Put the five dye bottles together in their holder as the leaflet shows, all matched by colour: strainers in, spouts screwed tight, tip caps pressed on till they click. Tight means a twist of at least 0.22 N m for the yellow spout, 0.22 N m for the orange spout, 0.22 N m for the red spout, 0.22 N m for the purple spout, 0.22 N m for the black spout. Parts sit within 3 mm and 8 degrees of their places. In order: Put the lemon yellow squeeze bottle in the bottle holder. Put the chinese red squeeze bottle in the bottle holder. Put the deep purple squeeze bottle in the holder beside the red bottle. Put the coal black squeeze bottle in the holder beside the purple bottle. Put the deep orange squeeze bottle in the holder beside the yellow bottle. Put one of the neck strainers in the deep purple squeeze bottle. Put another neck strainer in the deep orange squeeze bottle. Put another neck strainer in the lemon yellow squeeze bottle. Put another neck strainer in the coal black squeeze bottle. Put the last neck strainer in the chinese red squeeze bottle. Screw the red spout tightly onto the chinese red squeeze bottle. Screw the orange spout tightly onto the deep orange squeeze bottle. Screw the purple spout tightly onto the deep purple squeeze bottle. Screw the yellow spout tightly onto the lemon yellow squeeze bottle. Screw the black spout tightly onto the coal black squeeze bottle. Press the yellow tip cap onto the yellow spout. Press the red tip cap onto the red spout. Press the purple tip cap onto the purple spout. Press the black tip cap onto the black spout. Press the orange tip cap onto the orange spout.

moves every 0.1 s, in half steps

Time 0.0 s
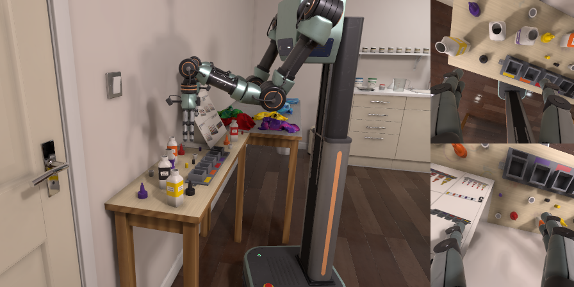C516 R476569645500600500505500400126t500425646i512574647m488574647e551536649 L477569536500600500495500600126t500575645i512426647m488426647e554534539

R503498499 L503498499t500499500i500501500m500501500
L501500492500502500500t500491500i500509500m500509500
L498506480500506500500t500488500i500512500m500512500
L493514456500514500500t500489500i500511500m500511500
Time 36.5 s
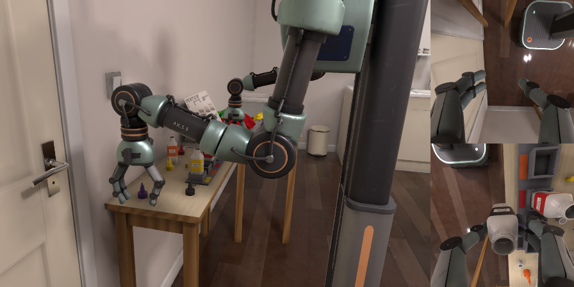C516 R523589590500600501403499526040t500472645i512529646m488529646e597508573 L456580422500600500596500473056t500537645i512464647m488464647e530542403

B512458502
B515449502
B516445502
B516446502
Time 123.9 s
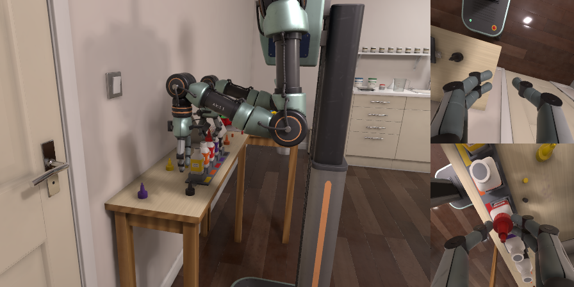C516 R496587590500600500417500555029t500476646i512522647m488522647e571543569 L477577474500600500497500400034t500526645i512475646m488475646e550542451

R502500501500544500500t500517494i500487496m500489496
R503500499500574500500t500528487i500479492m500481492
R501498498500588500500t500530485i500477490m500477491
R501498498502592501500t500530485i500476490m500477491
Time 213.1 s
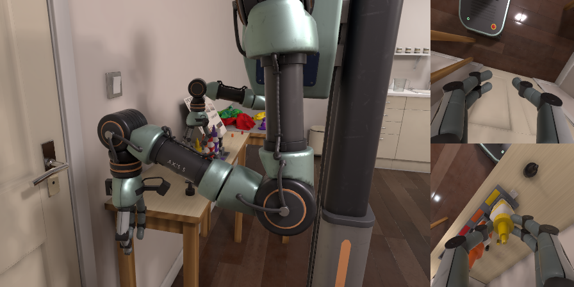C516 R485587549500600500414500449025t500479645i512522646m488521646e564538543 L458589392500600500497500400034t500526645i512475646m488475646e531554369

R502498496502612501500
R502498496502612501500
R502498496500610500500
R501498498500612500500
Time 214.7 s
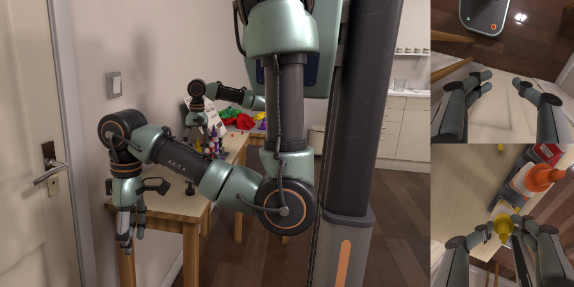C516 R484588549500600500596500529025t500479645i512522646m488521646e563539542 L458589392500600500497500400034t500526645i512475646m488475646e531554369

hold
hold
hold
R501498498500498500500t500515494i500488496m500487496
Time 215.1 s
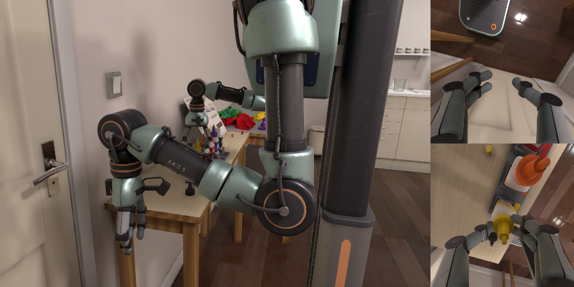C516 R484588549500600500598500519025t500479645i512522646m488521646e563539542 L458589392500600500497500400034t500526645i512475646m488475646e531554369

R500498500500494500500t500500501i500499500m500499500
R500496500499494502500t500499500i500501500m500501500
R501496498501486503500t500498500i500503500m500503500
R502498496502448501500t500497499i500504500m500504500
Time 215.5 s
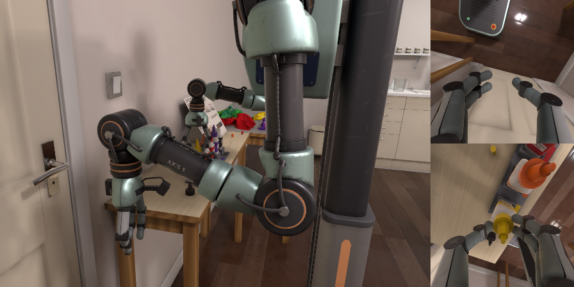C516 R484588549500600500595500530030t500476645i512524646m488523647e563538542 L458589392500600500497500400034t500526645i512475646m488475646e531554369

R502498496500408500500m500504500
R503496499500390500500
R503496499500386500500
R503498497500384500500t500499500
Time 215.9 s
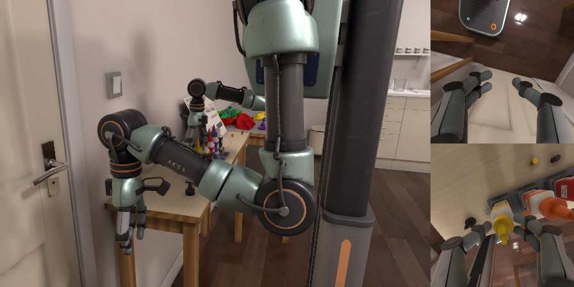C516 R484587549500600500553500585035t500474645i512526647m488527647e563538542 L458589392500600500497500400034t500526645i512475646m488475646e531554369

R503498497500384500500t500498501i500501500
R503498497500384500500m500501500
R503498499500386500500
R503498499500384500500t500499500
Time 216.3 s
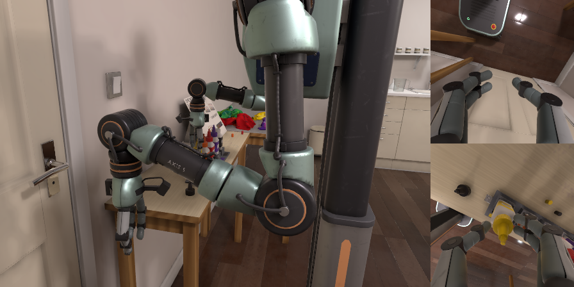C516 R485587548500600500460500591038t500472646i512527647m488527647e563538542 L458589392500600500497500400034t500526645i512475646m488475646e531554369

R504498500500386500500
R504498500500386500500
R502498501500384500500
R502498501500384500500
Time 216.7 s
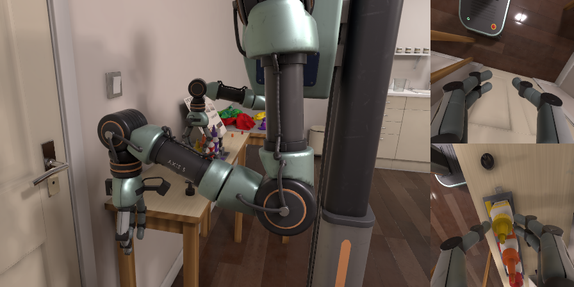C516 R485587549500600500405500530039t500471645i512527647m488528647e564538543 L458589392500600500497500400034t500526645i512475646m488475646e531554369

R502498501500384500500
R502498501500384500500
R500498500500384500500
R500498500500386500500
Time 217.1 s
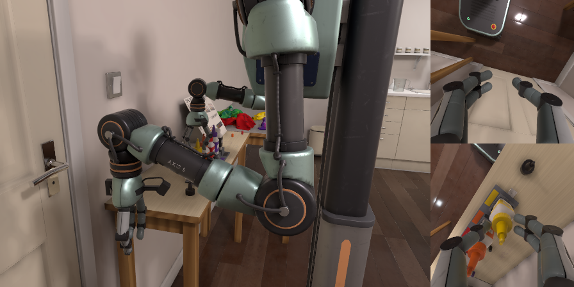C516 R485587549500600500410500456039t500471645i512527647m488528647e564538543 L458589392500600500497500400034t500526645i512475646m488475646e531554369

R501498498500386500500
R501498498500384500500
R500498500500392500500
R500498500500430500500
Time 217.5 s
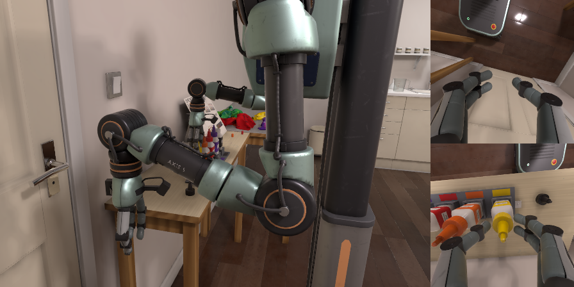C516 R485588549500600500479500402039t500471645i512527647m488528647e563538543 L458589392500600500497500400034t500526645i512475646m488475646e531554369

R501498498500474500500
hold
hold
R503498499502504501500t500504500i500496500m500496500
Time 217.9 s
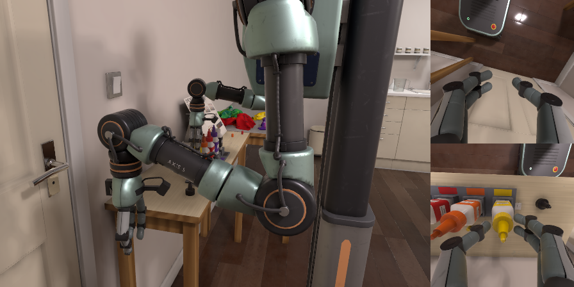C516 R485588549500600500483500401039t500472645i512527647m488527647e563538543 L458589392500600500497500400034t500526645i512475646m488475646e531554369

R503498499502506501500t500505500i500495500m500495500
R503498497500506500500t500505500m500495500
R503498497500508500500t500505500i500495500m500495500
R503498499500508500500t500501500i500499500m500495500
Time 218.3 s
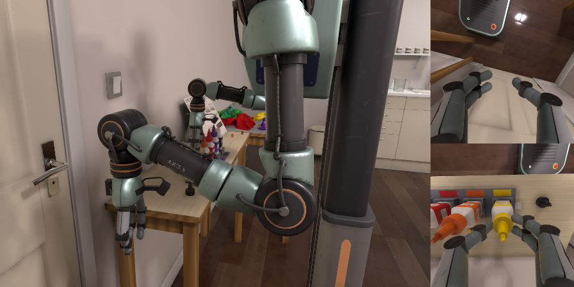C516 R485588549500600500478500403029t500476646i512523647m488522647e563538543 L458589392500600500497500400034t500526645i512475646m488475646e531554369

R503498499500516500500m500495500
R503498499500552500500t500506498i500495499m500496499
R503498499500590500500t500519494i500486496m500488496
R503498497500606500500t500524490i500482494m500484494
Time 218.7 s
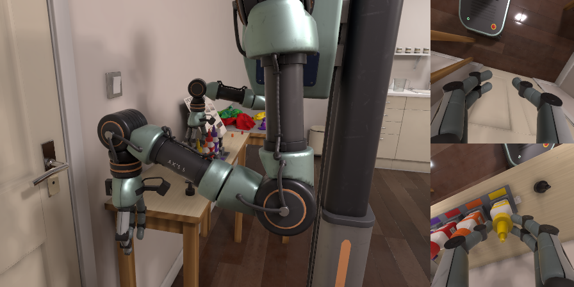C516 R485588549500600500436500423026t500478645i512522647m488520647e564538543 L458589392500600500497500400034t500526645i512475646m488475646e531554369

R502498496500610500500m500484494
R502498496502610501500t500523490i500482493m500483493
R502498496502610501500
R502498496500610500500t500522491
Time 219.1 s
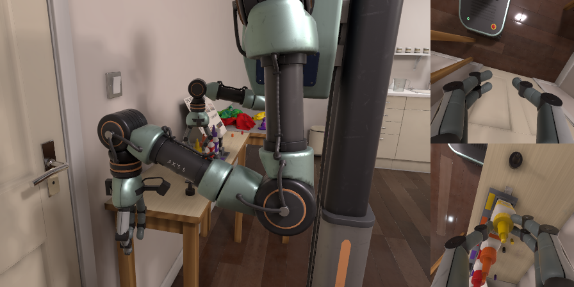C516 R485588549500600500400500495025t500479645i512522646m488520646e564538543 L458589392500600500497500400034t500526645i512475646m488475646e531554369

R502498496500606500500
R501498498500580500500t500525489i500480492m500480492
R501498498499556502500t500526488i500479492m500479492
R501498498500544500500
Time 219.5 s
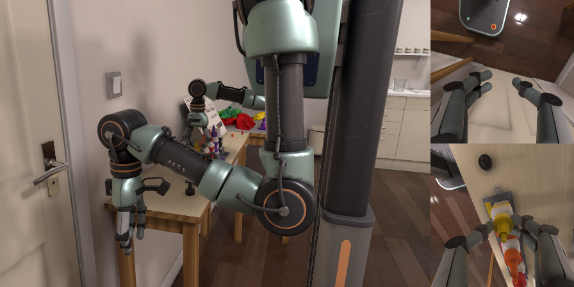C516 R485588549500600500412500548025t500479645i512522646m488520646e564538543 L458589392500600500497500400034t500526645i512475646m488475646e531554369

R503498497500542500500
R502498496502540501500
R501498498502540501500
R501498498500542500500
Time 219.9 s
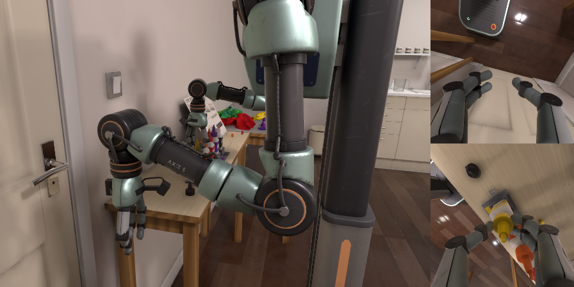C516 R485588549500600500431500573025t500479645i512522646m488520646e564538542 L458589392500600500497500400034t500526645i512475646m488475646e531554369

R501498498500540500500
R501498498500540500500
R501498498500540500500
R501498498500542500500t500529486i500476490m500477490
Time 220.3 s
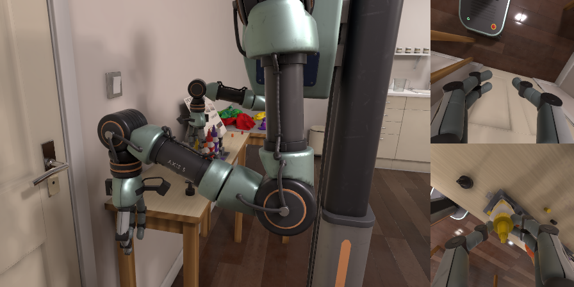C516 R485588548500600500456500590025t500479645i512522646m488520646e563538542 L458589392500600500497500400034t500526645i512475646m488475646e531554369

R501498498500540500500
R501498498500528500500i500477491
R501498498500496500500
hold
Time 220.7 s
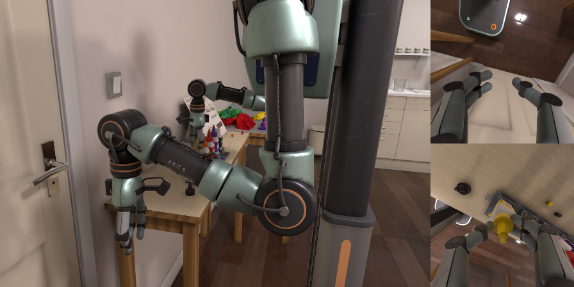C516 R485588548500600500464500593025t500479645i512521646m488520646e563539542 L458589392500600500497500400034t500526645i512475646m488475646e531554369

R503498499500496500500
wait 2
Rt500525489i500480493m500480493
R501500498t500511496i500491497m500492497
Rt500499500i500501500m500501500
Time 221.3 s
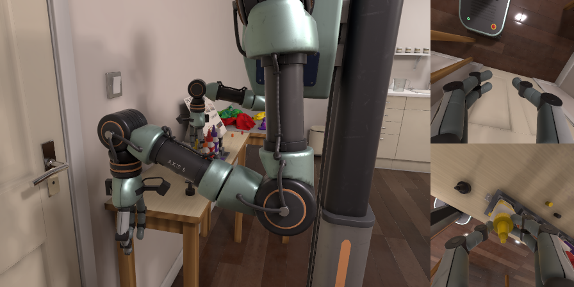C516 R485588548500600500465500593025t500478645i512522646m488520646e563538542 L458589392500600500497500400034t500526645i512475646m488475646e531554369

Rt500498500i500502500m500502500
Rt500497500i500503500m500503500
R501498498t500497500i500503500m500503500
R503484499t500492500i500508500m500509500
R503466499i500506500m500507500
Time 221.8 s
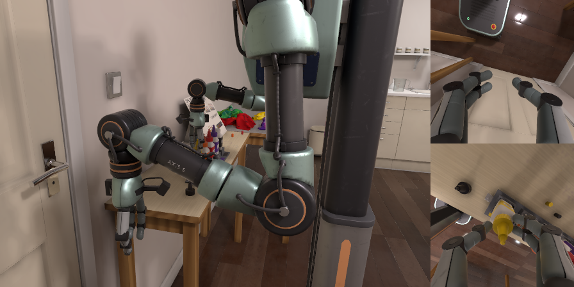C516 R485587548501600500465500594035t500473645i512526646m488525647e563538543 L458589392501600500497500400034t500526645i512475646m488475646e531554369

R503448499t500495500i500504500
R499436497500498500500
R487440490500488500500
R476454481500472500500
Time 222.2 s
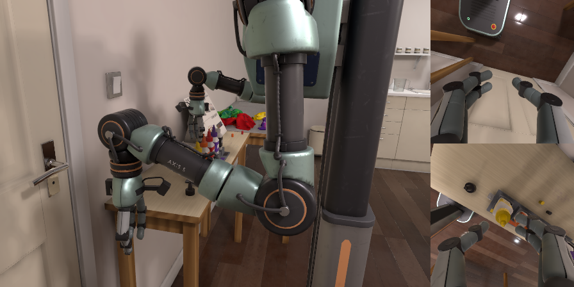C516 R484577548500600500463500593045t500469645i512530647m488530647e561534548 L459589392500600500497500400034t500526645i512475646m488475646e531554369

R469478465501456507500
R471506451502442510500
R481532442503426508500
R492546442504416502500
